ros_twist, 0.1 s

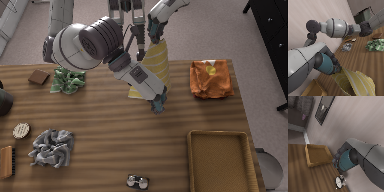R 812 204 1158, 18 18 -97, 68 69 26, 0, tips 20 51 152, 31 65 155, 6 63 154. L 533 210 1159, 17 -18 -97, -69 68 -25, 0, tips 22 -48 154, 30 -64 155, 11 -62 155. Base. Camera 1000 196 1641, -41 -6 -91, -1 100 -6

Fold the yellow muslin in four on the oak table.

right_twist: {linear: {x: -0.001, y: 0.004, z: 0.008}, angular: {x: 0.00, y: 0.00, z: 0.00}}
right_gripper: {position: 0.000}
right_thumb: {thumb_x: 0.000, thumb_y: 0.000, thumb_z: 0.000}
right_index: {index_x: 0.000, index_y: 0.000, index_z: 0.000}
right_middle: {middle_x: 0.000, middle_y: 0.000, middle_z: 0.000}
left_twist: {linear: {x: 0.004, y: 0.001, z: 0.006}, angular: {x: 0.00, y: 0.00, z: 0.00}}
left_gripper: {position: 0.000}
left_thumb: {thumb_x: 0.000, thumb_y: 0.000, thumb_z: 0.000}
left_index: {index_x: 0.000, index_y: 0.000, index_z: 0.000}
left_middle: {middle_x: 0.000, middle_y: 0.000, middle_z: 0.000}
cmd_vel: {linear: {x: 0.000, y: 0.000}, angular: {z: 0.00}}
